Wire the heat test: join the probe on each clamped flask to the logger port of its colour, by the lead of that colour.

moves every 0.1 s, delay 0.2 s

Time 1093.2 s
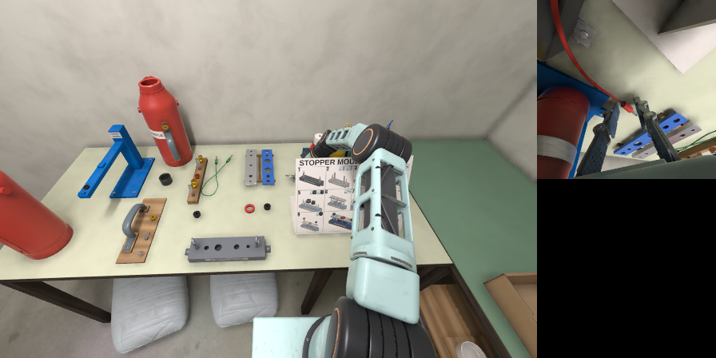C547 R529691432465591524443500418030e555579342 E500547

R500502500500500500478
hold
hold
hold
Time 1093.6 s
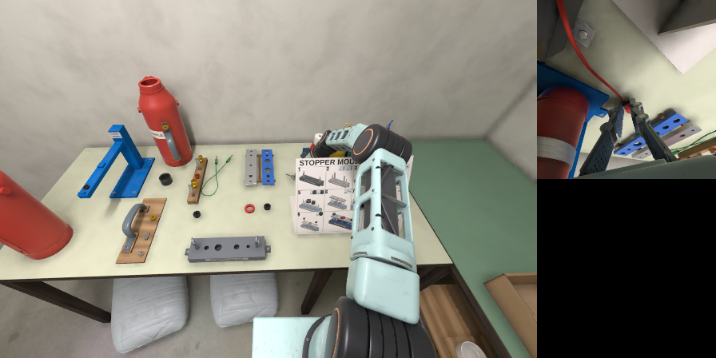C547 R529691432465590524443500418014e556579342 E500547

hold
R500499500
R500493499
R499482499499499499500
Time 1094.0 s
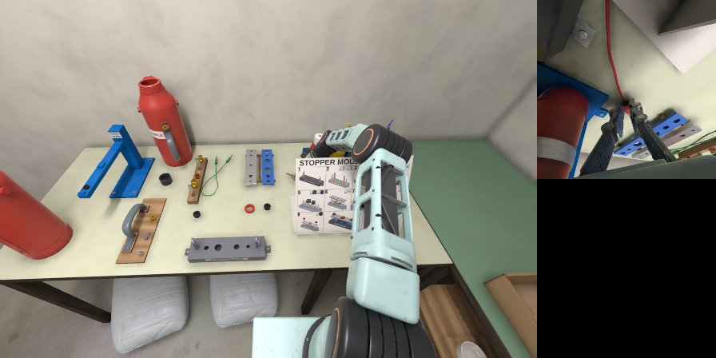C547 R529691432465590525443500418013e556579342 E500547

R498470498498498497500
R496460497496493493500
R495453495493486487500
R494449495490480480500
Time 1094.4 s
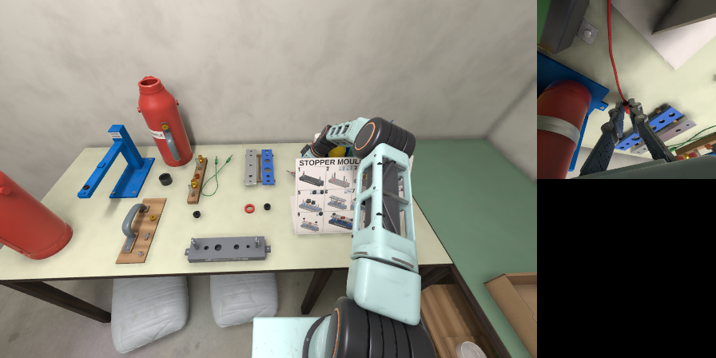C547 R529684431466591523444500417013e554573341 E500547

R496446496489476474500
R499445497490473469500
R504446497493472467500
R508449499497472467500e459486494
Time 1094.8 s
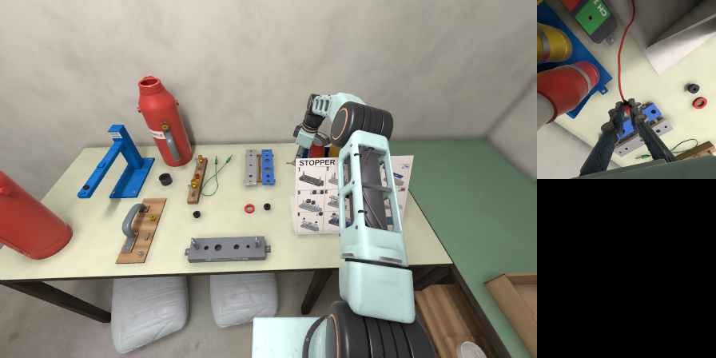C547 R527665429484598508464501407013e538565342 E500547

R512449501500472467500
R515453503504472467500
R516456506507472467500
R519463510511472469500
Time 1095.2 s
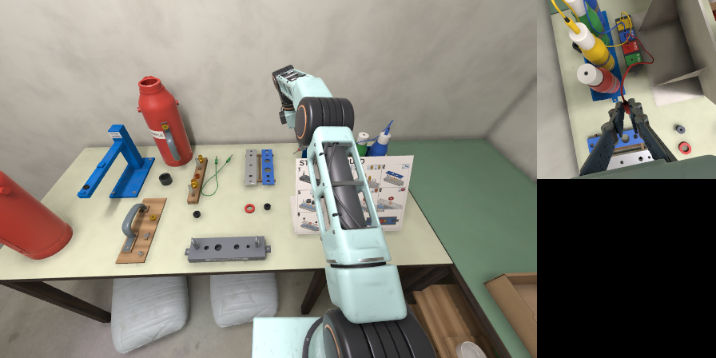C547 R530639429535593505511501401013e519559340 E500547

R522471516514472470500
R522481519514475474500e477480479
R520491520513479480500
R517502518510485487500
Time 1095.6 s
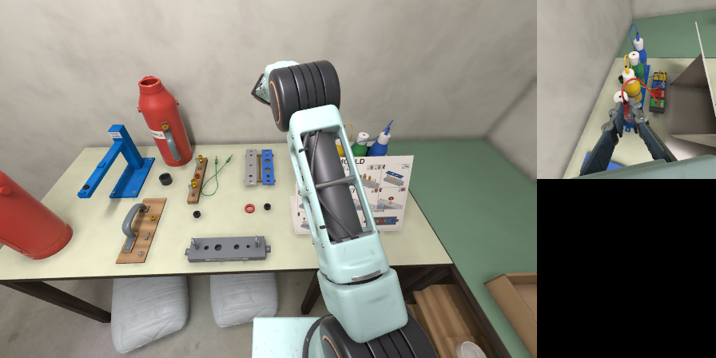C547 R539623433565565539551501414013e506541327 E500547

R514509514506491493500
R510511511503496497500
R507509507501498499500
R504505504
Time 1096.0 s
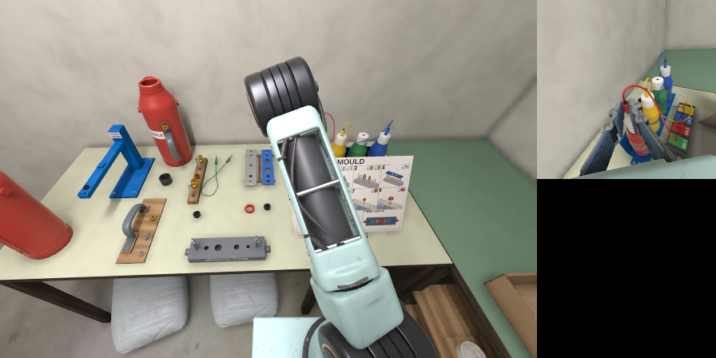C547 R546622440565545562569500427013e500542326 E500547

hold
R500501500
hold
hold
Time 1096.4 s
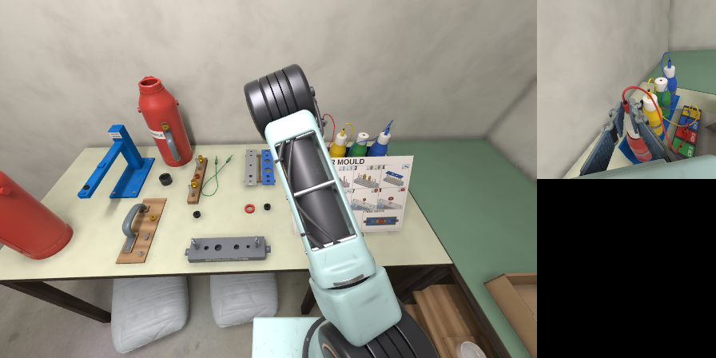C547 R548625443564542564571500429013e500544327 E500547

hold
R501507500
R501512500
R501511500
R500506500
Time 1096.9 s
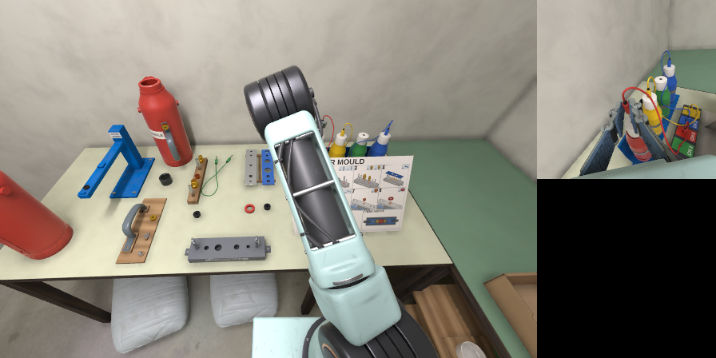C547 R549627443564543564571500429013e500545328 E500547

R500504500
R500505500
R500506500
R500506500
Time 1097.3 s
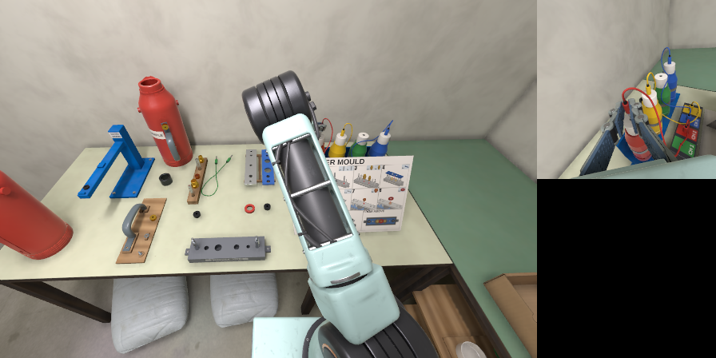C547 R549630443564542564571500429013e499547329 E500547

hold
hold
hold
hold
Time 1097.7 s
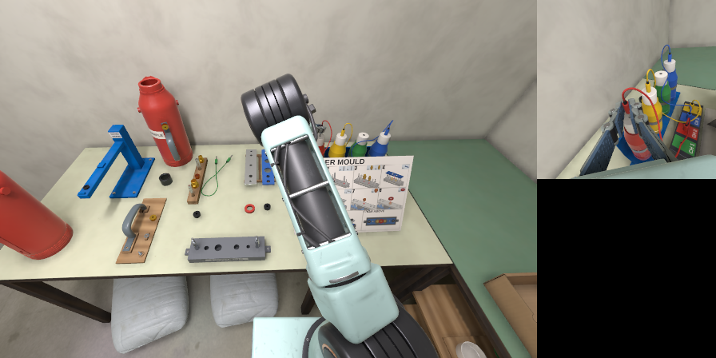C547 R549632443564542564571500429013e498548329 E500547

R500502500
R500504500
R500505500
R500507500
R500508500
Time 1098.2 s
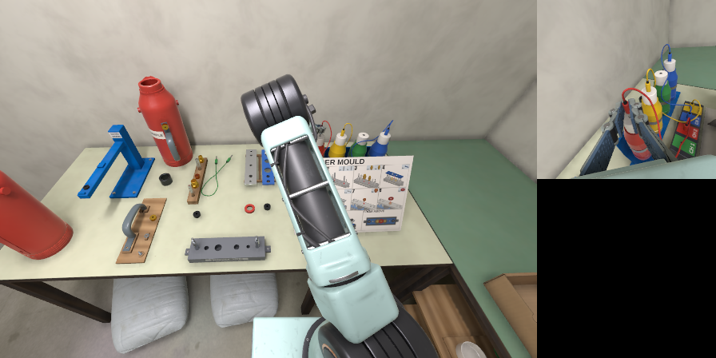C547 R549633443564542564571500429013e498549330 E500547

R500510500
R501512500
R500511500
R500511500
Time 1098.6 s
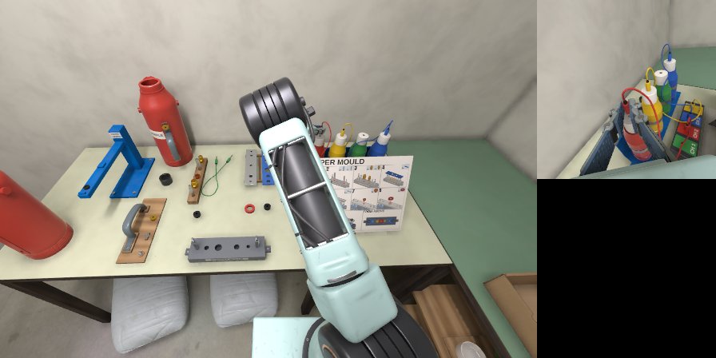C547 R549634443564541565571501429013e497550330 E500547

R500513500
R500515500
R500517499
R500519499
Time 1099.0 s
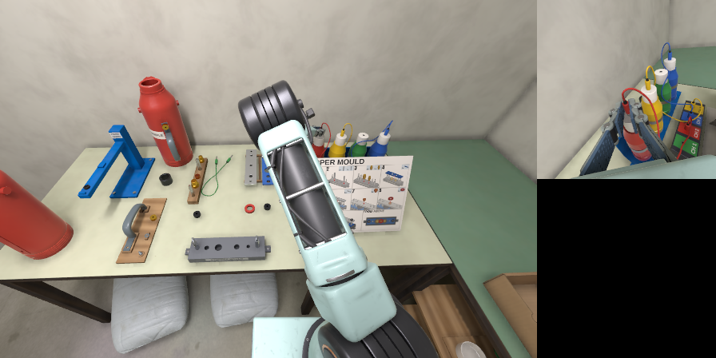C547 R549635444564541565571501429013e497552331 E500547

R500521500
R500523499
R500521499
R500519499
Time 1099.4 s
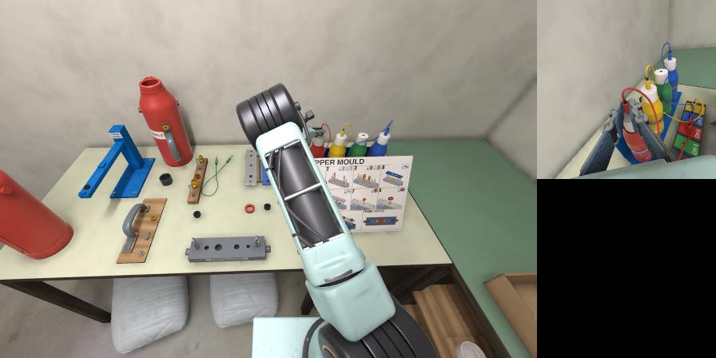C547 R549637444565540565571501429013e496553332 E500547

R500521499
R500523499
R500502503499500500500
hold
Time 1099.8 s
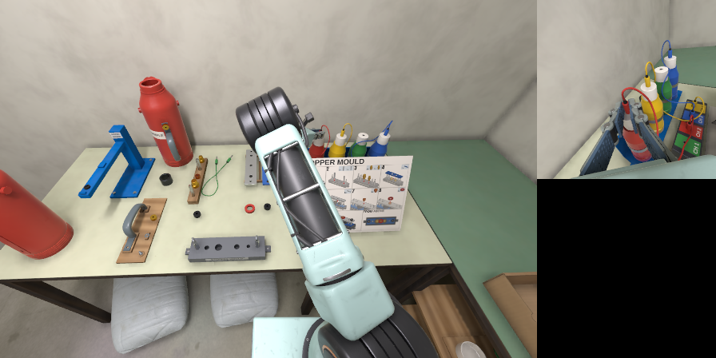C547 R549638444565539565571501429013e496555333 E500547

R501501502
hold
hold
hold
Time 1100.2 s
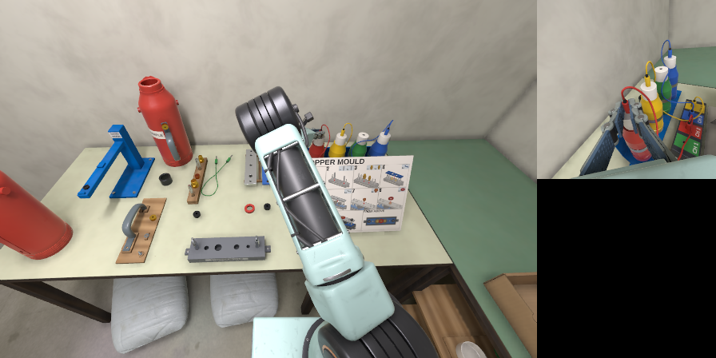C547 R549638444565539565571500429013e495554332 E500547

R500499502
R500497502
hold
hold
R500500500500500500500
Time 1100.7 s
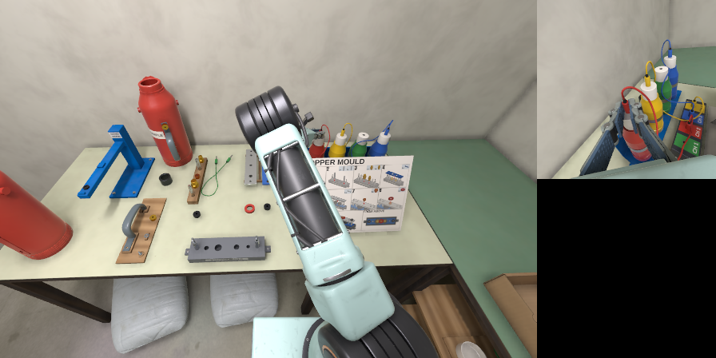C547 R549638443565540565570500429013e495554331 E500547

hold
hold
hold
R500500500500500500517
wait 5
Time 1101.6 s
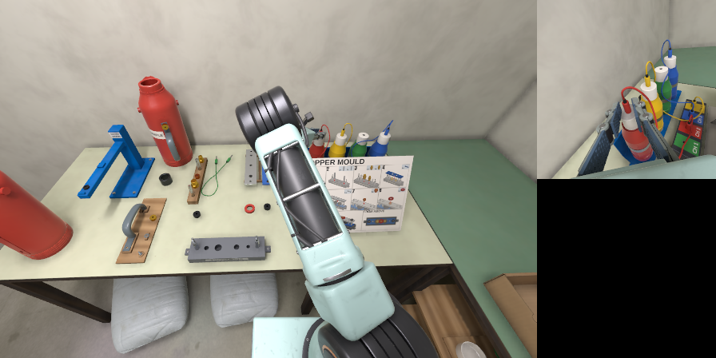C547 R549638443565540565570500429030e495554331 E500547

R499498499
R496494497
R491488492501500500500
R485483486
R479479481499500501500
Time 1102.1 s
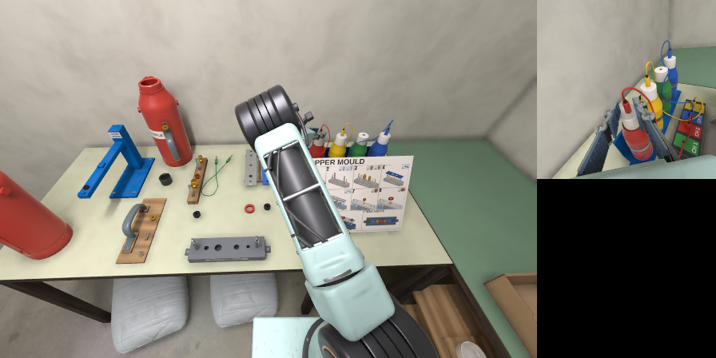C547 R548637443565540565571500429030e495553331 E500547

R471476478496500503500
R465476479492500506500
R459478483487499509500
R456480487484498512500
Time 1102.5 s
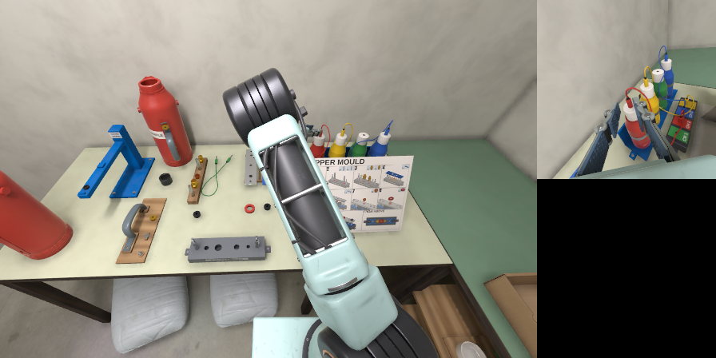C547 R539628435564542565571501430030e493543323 E500547

R455482491483498514500
R462486494484498513500
R474492496488498509500
R485495498493498506500
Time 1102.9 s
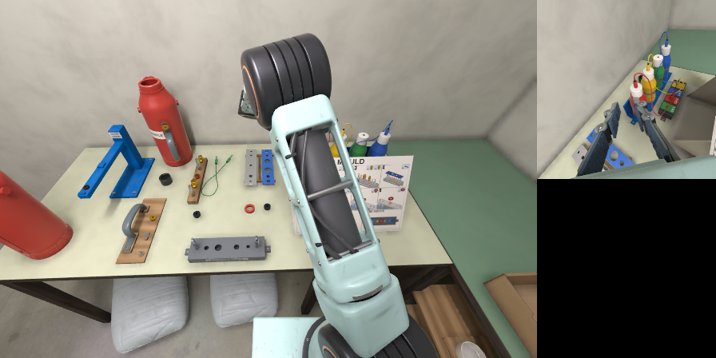C547 R520619429554564555573498431030e501531317 E500547

R492498499497499503500
R497499500
hold
hold
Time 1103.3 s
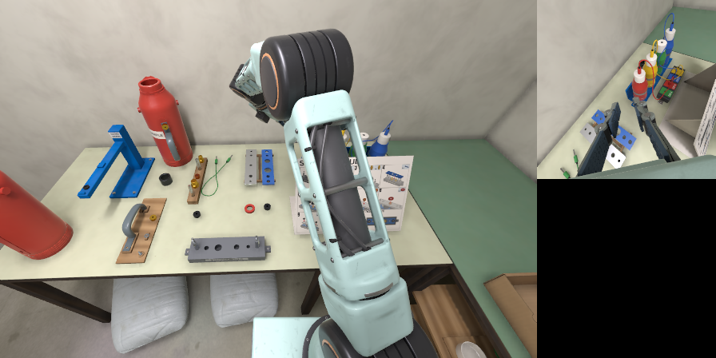C547 R513617427546575548575496434030e506530318 E500547

hold
R500501500
R500506500e501507501
R500514500e502515501
R500522500e500521501
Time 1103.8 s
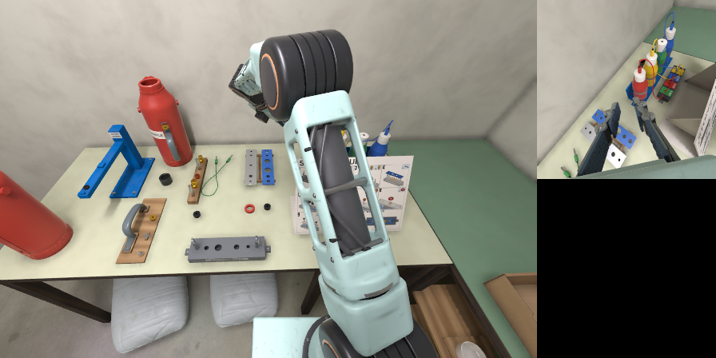C547 R512617427546575547575496434030e506530318 E500547

R500526500e499522501
R500525500e499522501
R501521500e500521500
R501520500e500521500
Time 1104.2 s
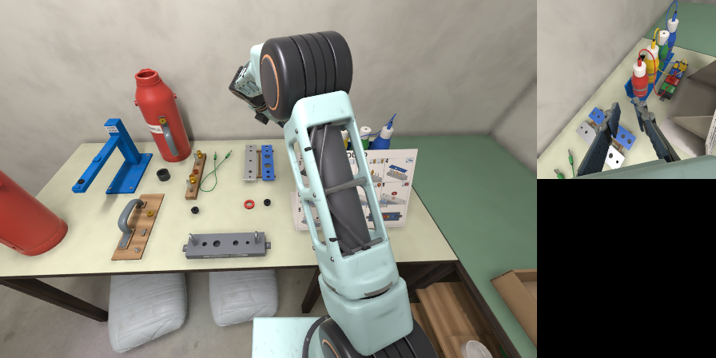C547 R512619427546575547575496434030e506529318 E500547

R500520500e500521500
R500519500e500520500
R500514500e501518499
R500506500e501511499
